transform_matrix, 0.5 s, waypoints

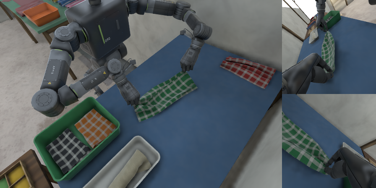R 385 -176 72, 0 0 -100, 99 -14 0, 0, tips 15 37 125, 17 52 126, 6 44 64, -10 42 57, -22 41 52. L 468 164 79, 0 0 -100, -1 100 0, 0, tips 16 -40 125, 17 -51 126, 6 -45 64, -10 -42 57, -21 -42 52. Base. Camera 778 -454 740, -48 39 -79, 74 66 -12
right matrix: 0.136 0.991 -0.003 0.385 0.991 -0.136 -0.004 -0.176 -0.004 -0.003 -1.000 0.072; gripper: 0.000; thumb: 0.015 0.037 0.125; index: 0.017 0.052 0.126; middle: 0.006 0.044 0.064; ring: -0.010 0.042 0.057; little: -0.022 0.041 0.052
left matrix: -1.000 -0.007 -0.002 0.468 -0.007 1.000 -0.004 0.164 0.002 -0.004 -1.000 0.079; gripper: 0.000; thumb: 0.016 -0.040 0.125; index: 0.017 -0.051 0.126; middle: 0.006 -0.045 0.064; ring: -0.010 -0.042 0.057; little: -0.021 -0.042 0.052
base: 0.000 0.000 0.000

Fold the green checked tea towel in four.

right matrix: 0.114 0.993 -0.002 0.416 0.993 -0.114 -0.003 -0.177 -0.003 -0.002 -1.000 0.127; thumb: 0.015 0.046 0.123; index: 0.018 0.042 0.122; middle: 0.006 0.045 0.064; little: -0.021 0.041 0.053
left matrix: -0.980 -0.198 -0.004 0.485 -0.198 0.980 -0.004 0.166 0.005 -0.003 -1.000 0.144; thumb: 0.016 -0.049 0.121; index: 0.018 -0.043 0.123
